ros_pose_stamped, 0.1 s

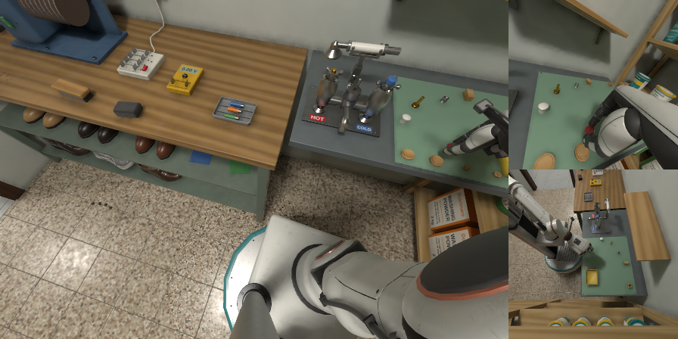R 492 -237 919, 23 10 -97, 82 -56 14, 8, tips 22 46 176, 22 86 178, 10 64 89, -15 60 80, -31 59 73. Base. Head 20 63. Camera 0 178 1398, 43 16 -89, 34 -94 0
pose: {position: {x: 0.4918, y: -0.2372, z: 0.9193}, orientation: {x: 0.873, y: 0.471, z: 0.124, w: 0.012}}
gripper: {position: 0.0076}
thumb: {thumb_x: 0.0216, thumb_y: 0.0458, thumb_z: 0.1765}
index: {index_x: 0.0221, index_y: 0.0858, index_z: 0.1783}
middle: {middle_x: 0.0097, middle_y: 0.0635, middle_z: 0.0891}
ring: {ring_x: -0.0146, ring_y: 0.0599, ring_z: 0.0799}
little: {little_x: -0.0313, little_y: 0.0592, little_z: 0.0727}
base: {forward: 0.0000, left: 0.0000, turn_left: 0.000}
head: {pan: 0.351, tilt: 1.098}

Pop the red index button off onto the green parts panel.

pose: {position: {x: 0.4792, y: -0.2332, z: 0.9179}, orientation: {x: 0.880, y: 0.438, z: 0.183, w: -0.033}}
gripper: {position: 0.0000}
thumb: {thumb_x: 0.0223, thumb_y: 0.0556, thumb_z: 0.1733}
index: {index_x: 0.0238, index_y: 0.0763, index_z: 0.1749}
middle: {middle_x: 0.0096, middle_y: 0.0635, middle_z: 0.0890}
ring: {ring_x: -0.0149, ring_y: 0.0603, ring_z: 0.0794}
little: {little_x: -0.0307, little_y: 0.0591, little_z: 0.0727}
base: {forward: -0.0001, left: 0.0000, turn_left: 0.000}
